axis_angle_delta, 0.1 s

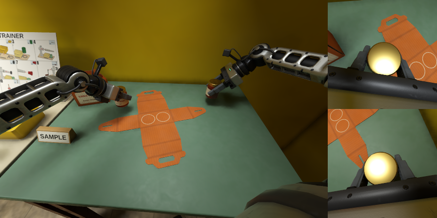R 483 -427 873, 36 56 -75, 84 -54 0, 55. L 596 -60 872, 42 -57 -71, -81 -59 0, 54. Base. Head -24 42. Camera 117 -34 1196, 68 -30 -67, -41 -91 0

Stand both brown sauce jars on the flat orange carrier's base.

right position: -0.2 5.0 0.1; rotation: 0.05 -0.01 1.00 5.2; gripper: 4.5
left position: -2.0 -1.4 0.0; rotation: -0.02 0.01 -1.00 9.6; gripper: 4.4
base: 0.0 0.0 0.0
